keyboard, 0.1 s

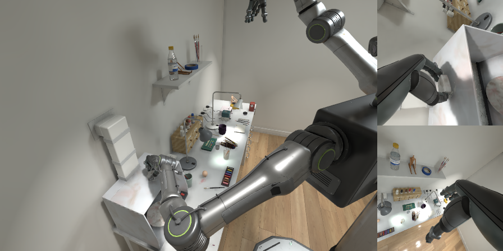R 349 35 1074, 0 100 0, -36 0 93, 114, tips 18 -13 147, 25 124 148, 5 125 149, -15 125 145, -33 123 122. L -252 731 689, -55 83 1, 11 9 -99, 40, tips 17 -25 149, 29 -83 150, 8 -83 149, -12 -48 77, -26 -47 70. Camera 1053, -3 53 85, 100 6 0

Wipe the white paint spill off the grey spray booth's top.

L> a2 w4 x15
